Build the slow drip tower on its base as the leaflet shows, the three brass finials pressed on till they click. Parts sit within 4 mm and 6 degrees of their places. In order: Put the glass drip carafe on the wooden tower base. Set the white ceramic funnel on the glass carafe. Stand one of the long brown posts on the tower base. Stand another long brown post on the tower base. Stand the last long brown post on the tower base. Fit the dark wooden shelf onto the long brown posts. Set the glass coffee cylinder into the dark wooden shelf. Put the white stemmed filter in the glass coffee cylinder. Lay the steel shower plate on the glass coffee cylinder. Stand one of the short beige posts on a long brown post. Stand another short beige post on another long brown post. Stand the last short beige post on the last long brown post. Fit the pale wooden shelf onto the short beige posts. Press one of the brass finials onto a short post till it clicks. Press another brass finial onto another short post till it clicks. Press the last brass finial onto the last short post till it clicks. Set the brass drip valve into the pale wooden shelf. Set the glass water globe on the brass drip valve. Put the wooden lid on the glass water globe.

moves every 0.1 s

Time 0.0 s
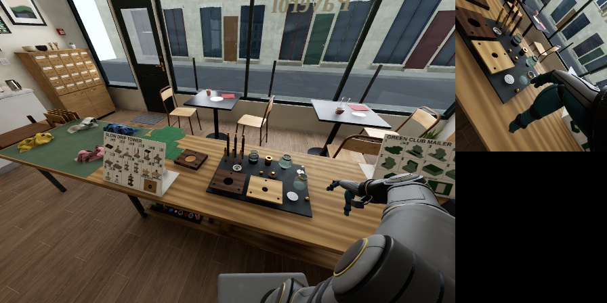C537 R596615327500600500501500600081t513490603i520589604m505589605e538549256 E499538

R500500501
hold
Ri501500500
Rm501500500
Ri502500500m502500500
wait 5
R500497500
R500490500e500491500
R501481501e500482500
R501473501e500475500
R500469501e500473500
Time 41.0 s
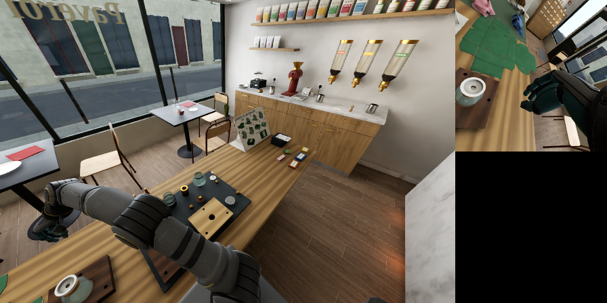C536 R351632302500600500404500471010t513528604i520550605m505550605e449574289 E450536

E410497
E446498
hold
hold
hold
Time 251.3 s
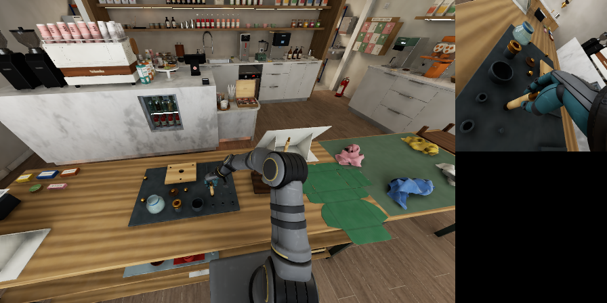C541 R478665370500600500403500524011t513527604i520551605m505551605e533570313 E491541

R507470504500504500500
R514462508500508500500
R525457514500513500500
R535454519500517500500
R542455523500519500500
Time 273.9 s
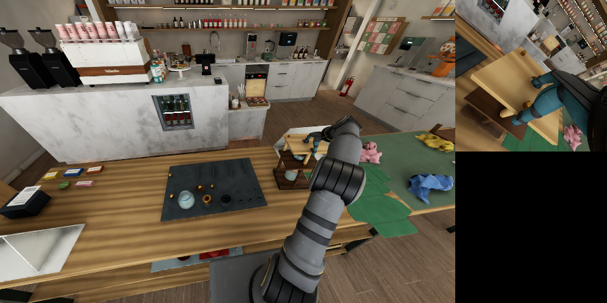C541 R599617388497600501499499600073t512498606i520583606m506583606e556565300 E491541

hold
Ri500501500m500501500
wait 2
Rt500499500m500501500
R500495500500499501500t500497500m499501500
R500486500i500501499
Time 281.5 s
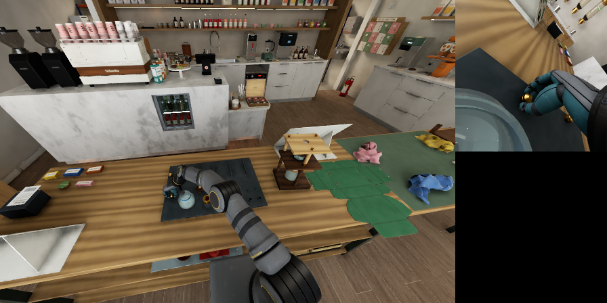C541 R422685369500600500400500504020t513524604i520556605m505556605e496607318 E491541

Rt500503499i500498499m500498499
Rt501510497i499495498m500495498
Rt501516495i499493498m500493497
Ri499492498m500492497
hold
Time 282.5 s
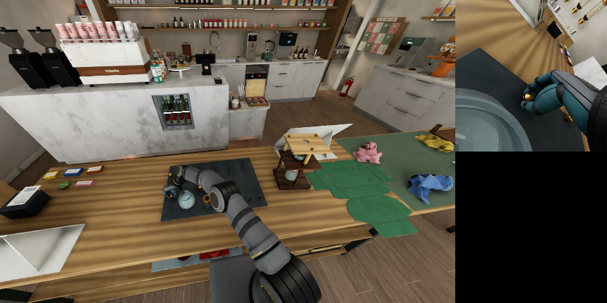C541 R422684369500600500400500504012t513528604i520552605m506553604e496606318 E491541

R504479500501502500500
R512466501500504500500
R522456503500506500500
R535451504499508500500
R545450504500510500500
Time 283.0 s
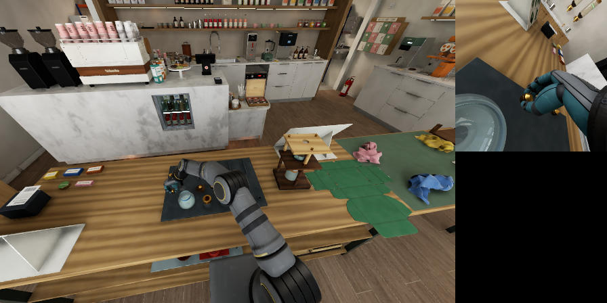C541 R427671370500600501401500511012t513528604i520552605m506553604e502591317 E491541

R553452505500511500500e534443486
R558455505500511500500
R561458506499512500500
R563461506499512500500
R564463506499513500500
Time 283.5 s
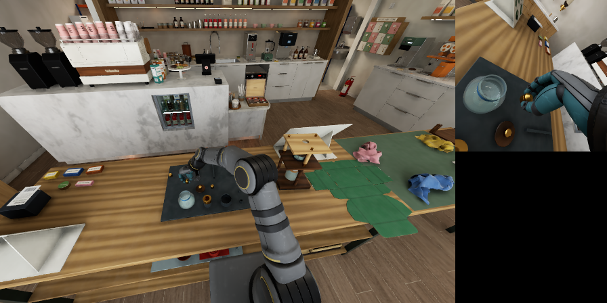C541 R450653372500600501404499527012t513528604i520552605m506553604e517570310 E491541

R565465507499513499500
R565467507499513499500
R566469507499513500500
R567470507500513500500
R568470507500513500500
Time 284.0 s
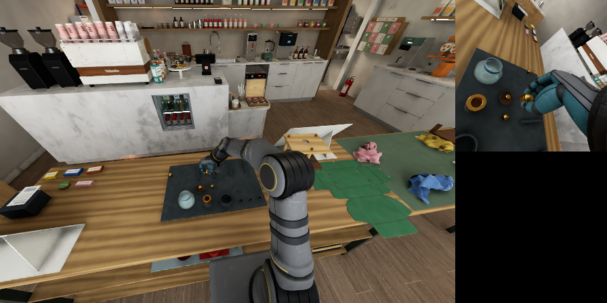C541 R477640374500600501410499544012t513528604i520552605m506553604e528558299 E491541

R567471507500513500500
R567472507499514500500
R568474508499514500500
R568474507499514499500
R569475507500514499500
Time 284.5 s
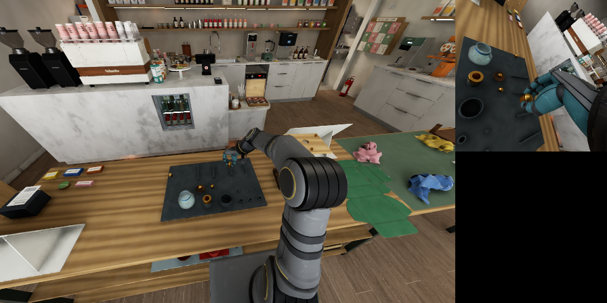C541 R505628376500600500421499561012t513528604i520552605m506553604e534553290 E491541

R568476507500514500500t503514496i498492498
R569476508500514500500
R569477508500514500500
R569477508500513500500
R569479507500513500500
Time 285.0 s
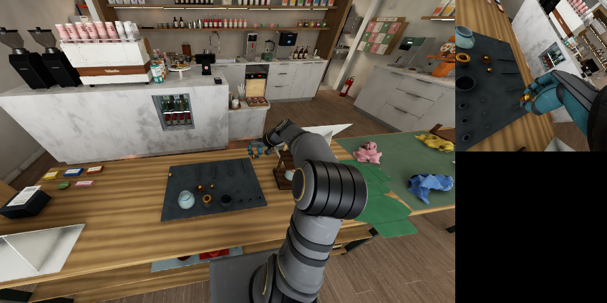C541 R533618379500600501435499576013t514527604i520553605m506552604e538552286 E491541

R569480507499513500500
R570480507499513499500t501514495
R570481508500513499500
R570482508500513500500
R570483508500512500500
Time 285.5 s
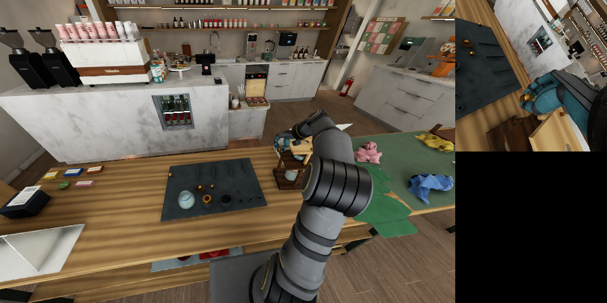C541 R562610381500600500450500586012t514527604i520553605m506552604e545555290 E491541

R570484507500512500500
R569486507500511499500
R567489507500510499500
R558493506500508500500
R547498505501507500500t500514495m499494498
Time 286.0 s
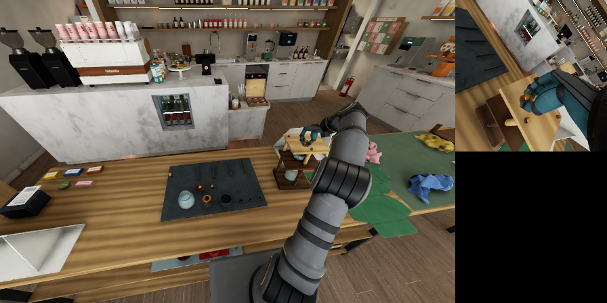C541 R590605383500600500463500593012t514527604i520553605m506552604e556563298 E491541

R532502504501505500500
R520505502
R510504501
hold
hold
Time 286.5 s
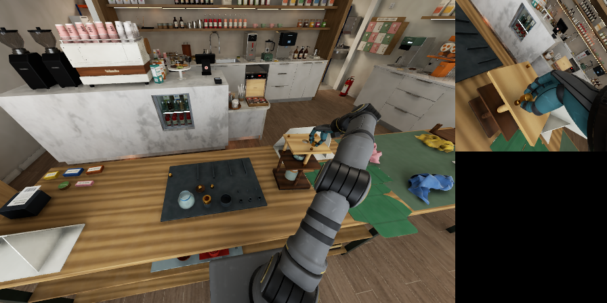C541 R599606384500600500467500595012t513528604i520553605m505552605e561568301 E491541

hold
hold
hold
R499500501
R498500501
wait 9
R500501500
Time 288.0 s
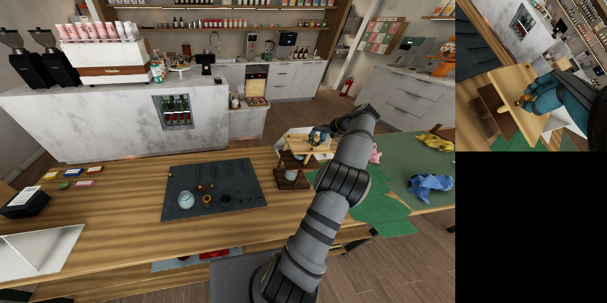C541 R599606384500600501467499595012t513528604i520553605m505552605e560568300 E491541

R501503499500501501500
R501505499
R501506499501500501500
R500507500501500501500
R500507500
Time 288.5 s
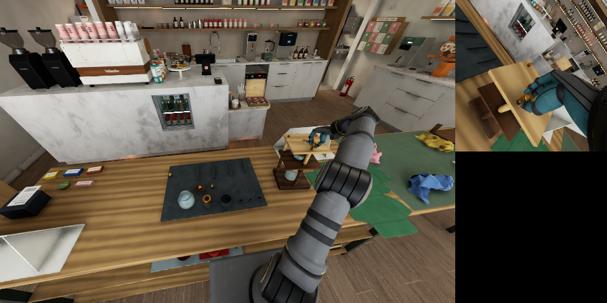C541 R599608384499600501468498595012t513528604i520553605m505552605e561567300 E491541

R500507500
R500507500
R500507500
R500506500
R500507500
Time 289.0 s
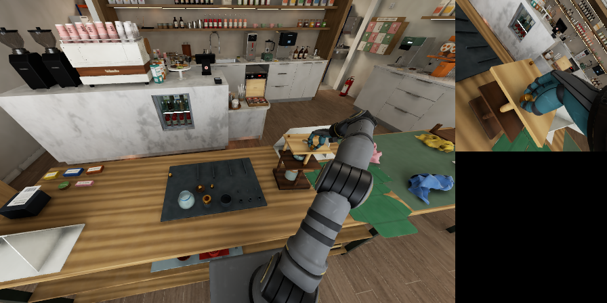C541 R599611384498600501468498595012t513528604i520553605m505553605e561567300 E491541

R500507500t500513495i499491497
R500506500
hold
hold
hold
R500500501
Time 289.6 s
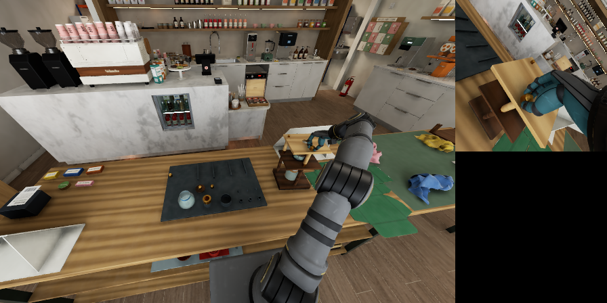C541 R599613384498600502468498595012t512528604i520552605m504552605e561567300 E491541

hold
hold
R500500500
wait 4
Ri499492497
Rt501506498i499496499m500497499
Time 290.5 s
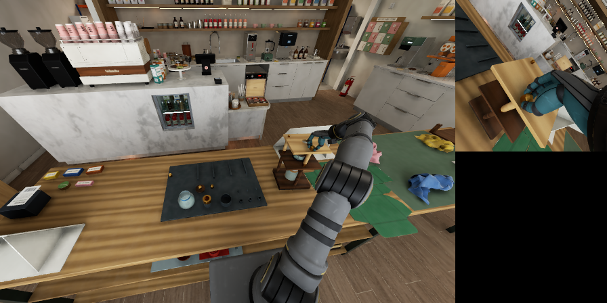C541 R599612384498600502468498595012t512528604i520552605m504552605e561567300 E491541

Rt500499500i500501500m500501500
hold
Rt500499500i500502500m500502500
Rt500498500i500502500m500502500
Rt500497500i500503500m500503500
Rt500493500i500506500m500506500
hold
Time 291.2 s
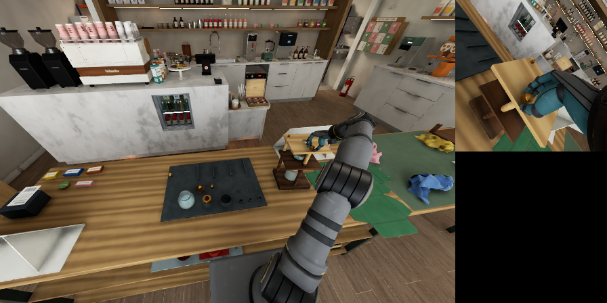C541 R599613384498600501468498595022t512523604i520557605m504557605e561567300 E491541

Rt501495500m501504500
hold
Rt501499501
hold
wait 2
R500495500t500498500i500502500m500502500
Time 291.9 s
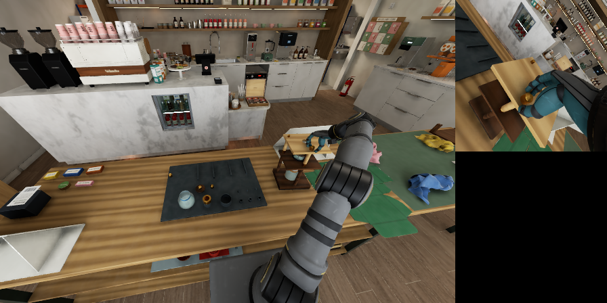C541 R599613384498600501468498595031t513518605i520561605m505561605e561567300 E491541

R500491500
R500483500t500498500
R500479500
R500478501
R499481500
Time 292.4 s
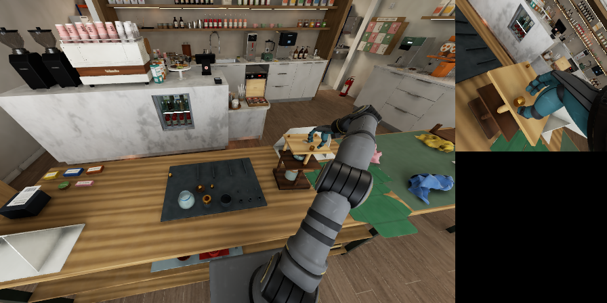C541 R599605384498600501468498595034t512516605i520563605m505563605e561568300 E491541

R499487500
hold
hold
hold
hold
B500503500
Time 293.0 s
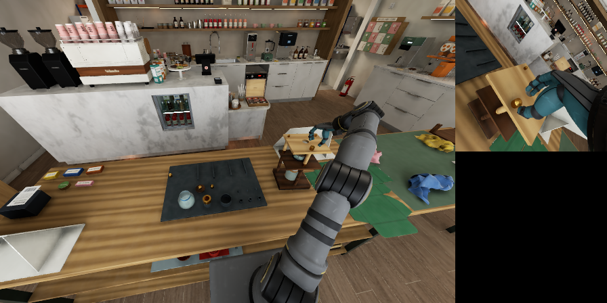C541 R599603384498600501468498595034t512516605i520563605m505563605e561568300 E491541

B500511500
B500522500
B501534500
B501545500
B501553500
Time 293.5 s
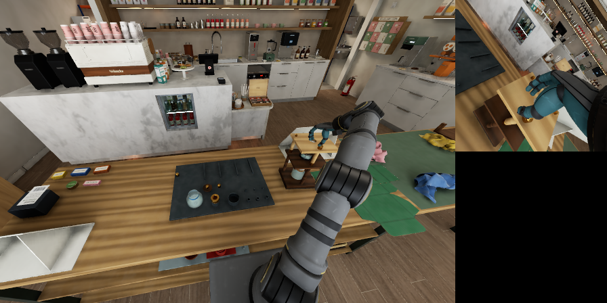C541 R599603383498600501468498595034t512516605i520563605m505563605e560568300 E491541

B500560499
B500565499
B501567500
B501566500
B501564499
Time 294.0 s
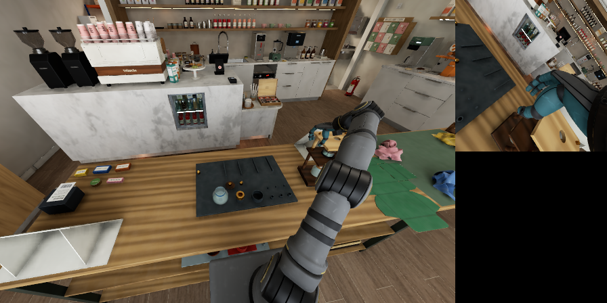C541 R599603384498600501468498595034t512516605i520563605m505563605e561568300 E491541

B501559499
B501552500
B500543500
B500533500
B500522500
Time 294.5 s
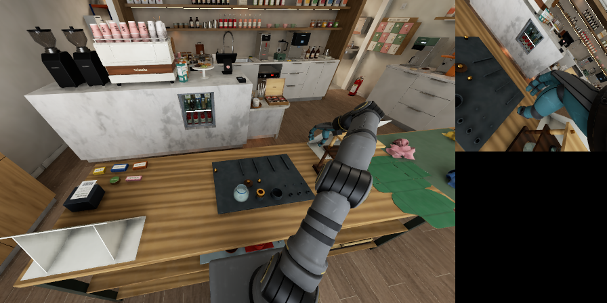C541 R599603384499600501468498595034t512516605i520563605m505563605e562568300 E491541

B500510500
hold
hold
hold
hold
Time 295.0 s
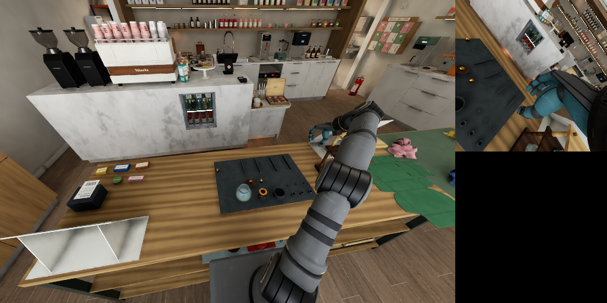C541 R599603384498600501468498595034t512516605i520563605m505563605e561568300 E491541

hold
hold
R492499502
R482499505500499500500
R468505509
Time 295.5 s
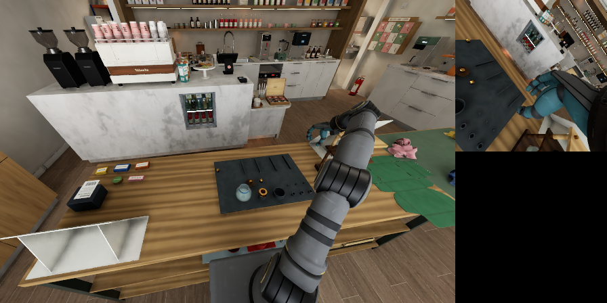C541 R596603384498600501468498595034t512516605i520563605m505563605e560567300 E491541

R456514512500498500500
R447523514500498500500
R441529515500497499500
R439533515500497499500
R439535515500497499500
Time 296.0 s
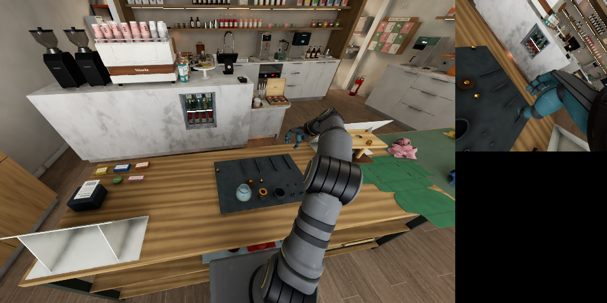C541 R574613391499600501464498593034t512516605i520563605m505563605e551561298 E491541

R439535515500497500500
R440536516499497500500
R440537516499497500500
R440538516500497500500
R441538515500497500500
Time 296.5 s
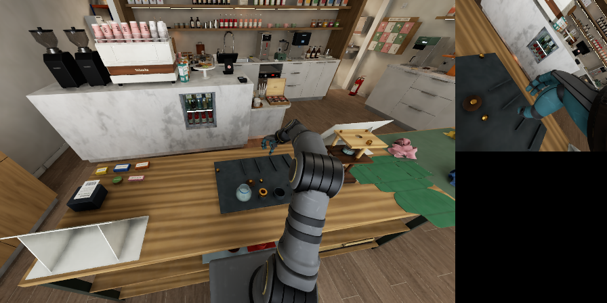C541 R549629398499600500461499592034t512516605i520563605m505563605e544561301 E491541

R441538515500496500500
R441539515
R441540515500497500500
R442540515500497500500
R442540515500496500500
